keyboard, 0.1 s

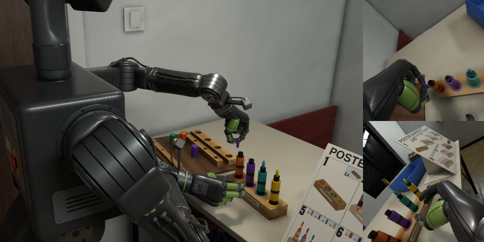R 163 561 969, 77 28 58, 60 0 -80, 33, tips 15 23 124, 24 70 125, 6 71 125, -10 40 66, -22 39 59. L 179 487 1088, 2 100 0, -70 1 -71, 0, tips 18 -37 106, 19 -54 108, 7 -45 63, -10 -42 56, -22 -42 51. Base. Camera 1405, 1 36 93, 100 -2 0

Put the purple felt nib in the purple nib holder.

R> x1 L> d12 f4 s10 q1
